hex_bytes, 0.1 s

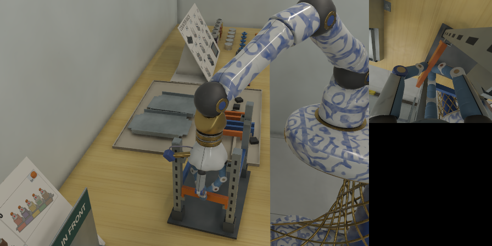R 49 609 620, -2 100 -6, 38 6 92, 4, tips 0 -14 146, 6 6 143, -4 6 144. Base. Camera 749, 0 55 84, 100 0 0

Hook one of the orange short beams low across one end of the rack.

8158147FD7F080585EED5800800800800800800800800800800800800
